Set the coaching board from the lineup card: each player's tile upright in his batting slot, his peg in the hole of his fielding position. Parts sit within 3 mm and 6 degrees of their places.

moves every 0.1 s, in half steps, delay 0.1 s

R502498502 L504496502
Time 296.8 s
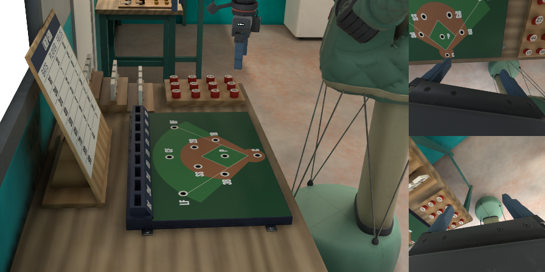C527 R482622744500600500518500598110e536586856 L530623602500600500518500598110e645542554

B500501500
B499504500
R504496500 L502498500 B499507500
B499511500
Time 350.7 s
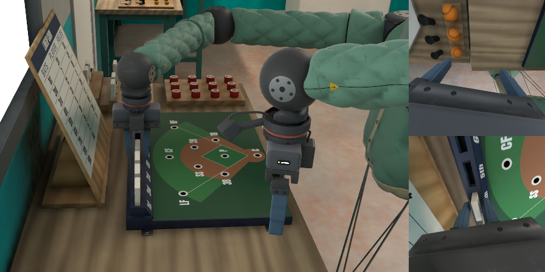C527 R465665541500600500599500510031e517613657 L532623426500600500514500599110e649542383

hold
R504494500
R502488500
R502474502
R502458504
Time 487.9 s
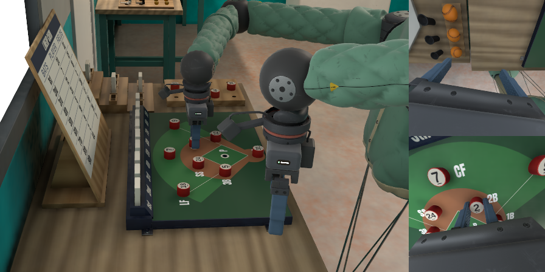C527 R501674573500600501490499600028e534615694 L532623426500600500514500599110e649542383

hold
hold
R504498502498500500518
hold
hold
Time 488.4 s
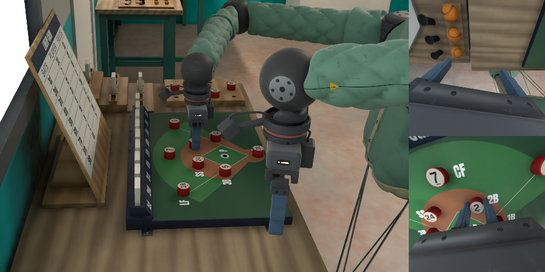C527 R501674573499600500490500600028e534615695 L532623426500600500514500599110e649542383

hold
hold
hold
R502496500
R502494500
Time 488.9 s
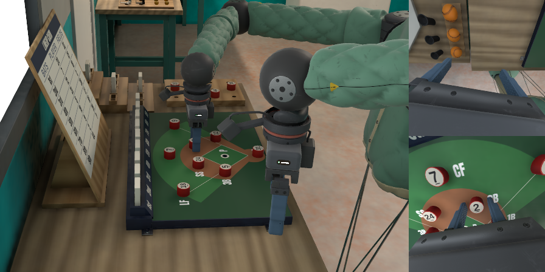C527 R501674573500600500490500600046e534615694 L532623426500600500514500599110e649542383

R502484502
R502470502e495480492
R503460512
R508456531
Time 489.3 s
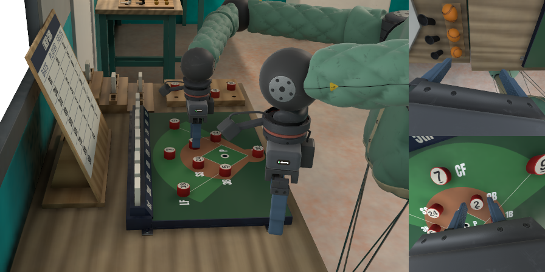C527 R501669574500600500490500600046e535611695 L532623426500600500514500599110e649542383

R512462557
R518472586
R520484604
R520492606
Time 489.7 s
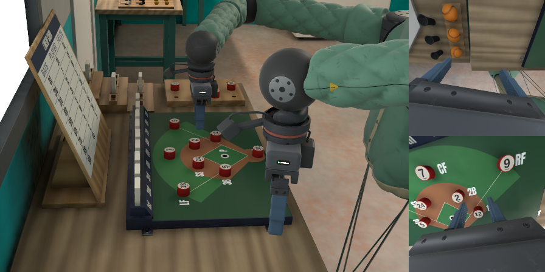C527 R504663591500600500490500600046e546609710 L532623426500600500514500599110e649542383

R518496604e571498573
R518496606e573494568
R520496608e583496572
R520496606e583500566
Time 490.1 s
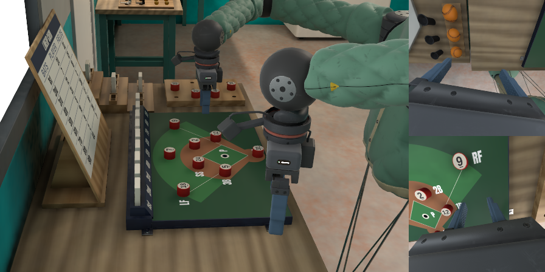C527 R508663614500600500490500600046e564608727 L532624426500600500514499599110e649543383

R520494608
R520498610
R520496606
R520498604502498500500e585494544
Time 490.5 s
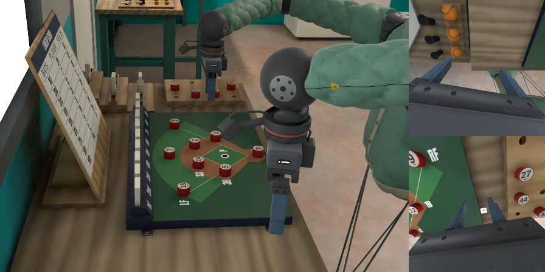C527 R512662638500600499490501600046e586608741 L532623426500600500514500599110e649543383

R519500596
R516500587
R513506573
R510508557
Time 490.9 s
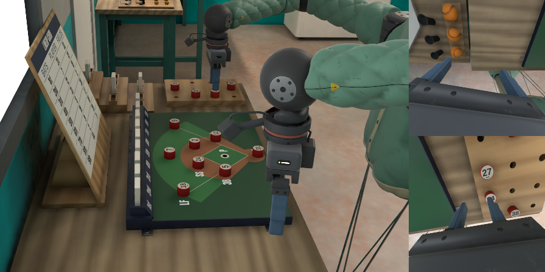C527 R516663657500600500489500599046e603608748 L533623426500600500514500599110e649543382

R509510541
R507512521
R502508506
R500502502
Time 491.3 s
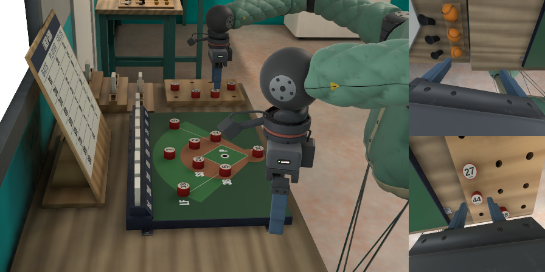C527 R517666662500600500489500599046e608609750 L532623426500600500514500599110e649543382

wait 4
R502498500
hold
hold
R502512500
R502528500
